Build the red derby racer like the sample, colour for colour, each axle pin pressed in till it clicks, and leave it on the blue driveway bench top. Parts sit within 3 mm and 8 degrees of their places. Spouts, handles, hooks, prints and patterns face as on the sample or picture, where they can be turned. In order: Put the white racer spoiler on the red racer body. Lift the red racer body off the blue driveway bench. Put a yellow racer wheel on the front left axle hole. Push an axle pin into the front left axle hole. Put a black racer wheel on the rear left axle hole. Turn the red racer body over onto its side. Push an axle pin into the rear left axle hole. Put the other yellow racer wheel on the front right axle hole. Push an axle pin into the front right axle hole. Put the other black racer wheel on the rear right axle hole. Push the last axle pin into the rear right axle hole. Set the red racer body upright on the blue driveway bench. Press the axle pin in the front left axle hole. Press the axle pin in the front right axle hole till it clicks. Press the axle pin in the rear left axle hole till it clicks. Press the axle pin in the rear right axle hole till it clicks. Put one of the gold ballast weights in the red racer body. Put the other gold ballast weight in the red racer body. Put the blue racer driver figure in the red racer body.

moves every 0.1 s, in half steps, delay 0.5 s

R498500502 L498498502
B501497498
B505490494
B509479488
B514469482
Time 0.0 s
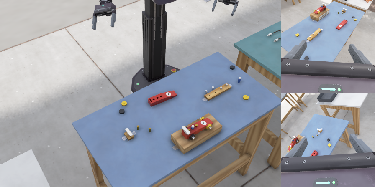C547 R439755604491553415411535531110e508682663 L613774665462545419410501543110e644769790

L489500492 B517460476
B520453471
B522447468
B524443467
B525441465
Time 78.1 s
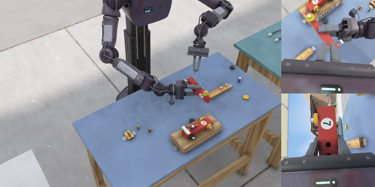C547 R570823549600500494500600500044e443798601 L564804567487579440402500521010e614768667

L515486506498494501500
L533502509500488500500
L550526511500482500500
L561550512500480500500
L567566513499478498500
L564574513499478498500
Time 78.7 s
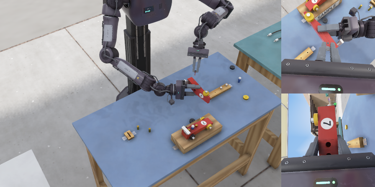C547 R570823549600500494500600500044e443798601 L565803567487579440402500520010e615768668

L561576512500478500500
L560578514500478500500
L558576512499480498500
L550566511499484498500
L542556510498486501500
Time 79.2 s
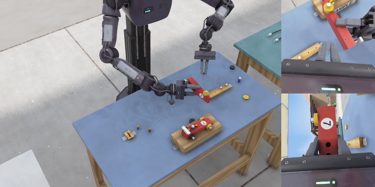C547 R570823550600500494500600500044e443798601 L580816570499579439400500502010e617771679

L523540507498492501500
L507526505
L501510502499498498500
hold
hold
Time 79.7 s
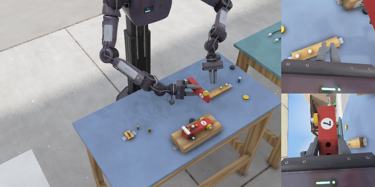C547 R570823550600500494500600500044e443798601 L596836572510579439401500484010e617775687

hold
hold
L496496501
hold
hold
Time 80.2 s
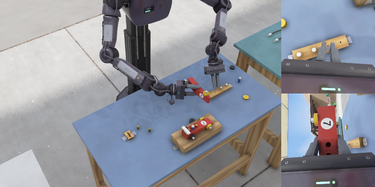C547 R570823550600500494500600500044e443798601 L599841573512578439402500481010e617776688

hold
L501500489
L502502478
L500504484
L499506496
L498506501
L498506504
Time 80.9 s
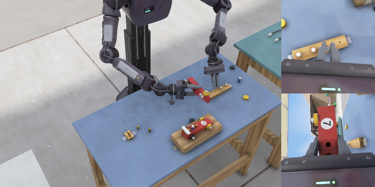C547 R570822550600500494500600500044e443798601 L599841572512578439402500481010e616776687

L498510504
L498514501
L497516500
L498514501
hold
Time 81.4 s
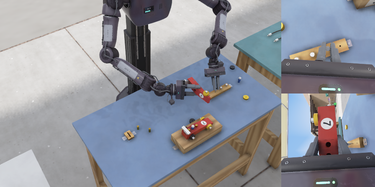C547 R570822550600500494500600500044e443798601 L599843570512578439402500481010e615777685

hold
L498500501
hold
L498500501502500499512
hold
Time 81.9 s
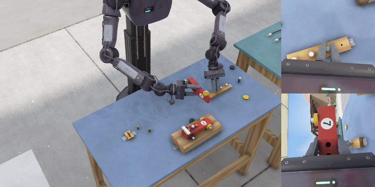C547 R570823550600500494500600500044e443798601 L599847570512578439402500481010e615778685

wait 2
R497496503 L498496501
R487494500500502500500 L498486501
R475492494500504500500 L495474497498500501500
R453488486500508500500 L481466479497500500500
R432484480499512498500 L463464458496498498526
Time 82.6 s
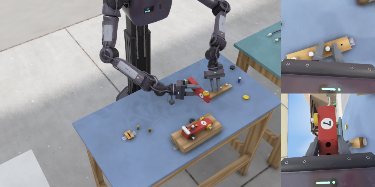C547 R570823549600500494500600500044e443798601 L599847569512579440402500481022e615779685

R416480475500514497500 L447474437493496498500
R403476472502516499500 L436488423490494498500
R399476471500516500500 L434496417490494498500
R402476471499516498500 L435500419490494498500
R415478474499514498500 L436502421489494496500
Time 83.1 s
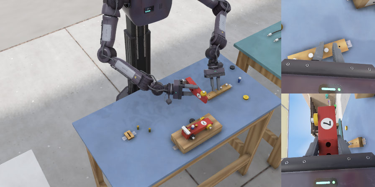C547 R563821547599501490499600500044e434798603 L597842566512578438402500481022e614779680

R431480481500512500500 L436506420489496496500
R452486488500510500500 L438506419489496496500
R471492493 L439508424488494497500
R488494497 L445512431490494498500
L454514442492496499500
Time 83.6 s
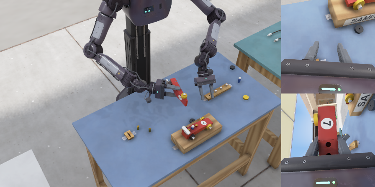C547 R537815539597500475500600500044e415794611 L579840544517572433403500475048e601783660

L470514463494498499500
L486512483496498498500
L497506497
hold
hold
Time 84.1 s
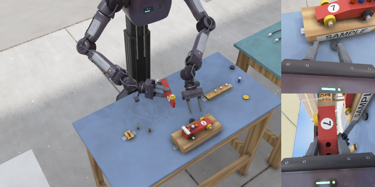C547 R527813536595500469500600500044e409792613 L563843522522566428404500471048e580782642

R500498503
hold
hold
L502498506
hold
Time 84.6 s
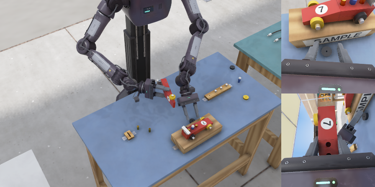C547 R527813536595500469500600500044e410792613 L559846518524564427405500470048e575781640

hold
hold
L501504504
L502510506498500501500
L502518506
